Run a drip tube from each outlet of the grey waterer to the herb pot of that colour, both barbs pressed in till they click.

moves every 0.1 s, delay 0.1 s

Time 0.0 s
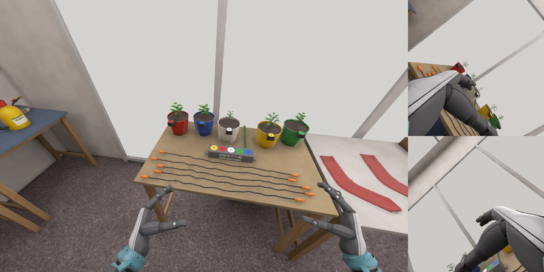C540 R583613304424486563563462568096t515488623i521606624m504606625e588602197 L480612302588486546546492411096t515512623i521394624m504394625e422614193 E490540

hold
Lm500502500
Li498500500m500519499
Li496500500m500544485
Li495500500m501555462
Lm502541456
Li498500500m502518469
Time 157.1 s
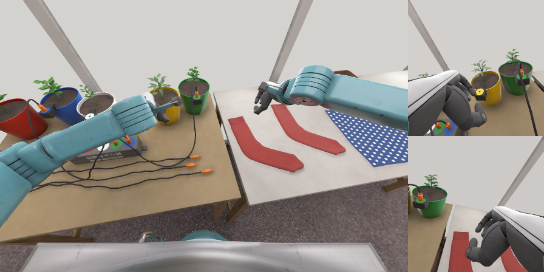C554 R549600350471595509525499597009t518530606i518564607m506543574e618552279 L462600341520592532557516419010t517471606i517435608m506457574e400578281 E500554

R541500472496494476500 L450500479489512524500
R541500473496494477500 L449502481489512523500e467473479
R541501473497494477500 L449502483490512523500e468473476
R541502473497495476500 L448503484490512523500e472476474
R541503473497495476500 L448505486490511523500e475479472
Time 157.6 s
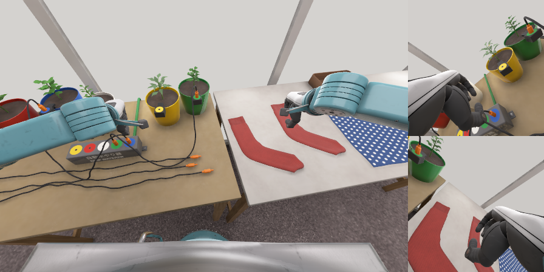C554 R573600335513599503513495599010t518529606i518565607m506543574e626547269 L434601329484598513529518406010t517471606i517435608m506457574e382566270 E500554

R542504475496495477500 L448506487490511523500
R541505476496495477500 L449506488490511522500
R535507480497495478500 L456506490490511521500
R528507486498495481500 L465505493491510519500
R519506492498497486500 L477504496494507514500
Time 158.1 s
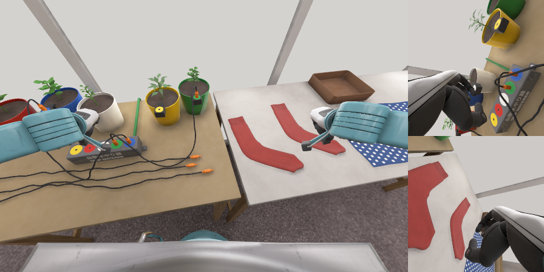C554 R596602322552585501502498600010t518529606i518565607m506543574e631547258 L406603322448585504504506400010t517471606i517435608m506457574e371556256 E500554

R511505496498498491500 L486503498496504509500
R505503499499499495500 L494501499
L498500500
hold
hold
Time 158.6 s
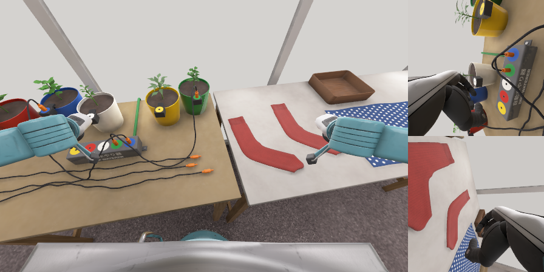C554 R602604319565576501498500600010t518529606i518565607m506543574e632548257 L399604320436577502496500400010t517471606i517435608m506457574e370554252 E500554

B500503501
B499511503
B497521506
B495532510
B494542513
B493551515
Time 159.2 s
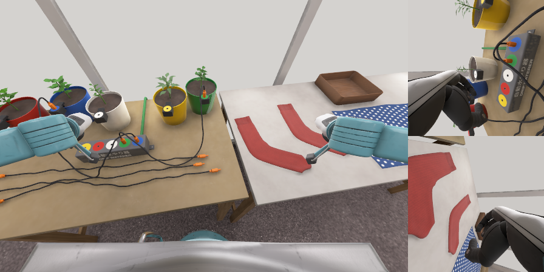C554 R602604319564576501498500600010t518529606i518565607m506543574e631548257 L399604320436577502496500400010t517471606i517435608m506457574e370554252 E500554

B492557516
B491561517
B491563519
B491563519
B491562518
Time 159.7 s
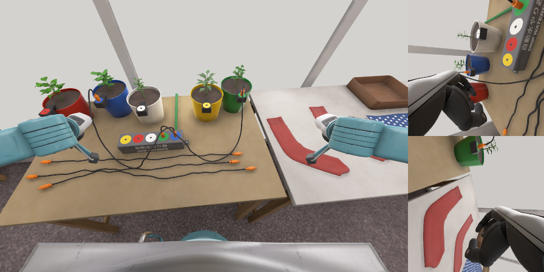C554 R602604319565576501498500600010t518529606i518565607m506543574e631548257 L399604320436577502496500400010t517471606i517435608m506457574e370554253 E500554

B491558517
B492553516
B494546514
B495537511
B496527508
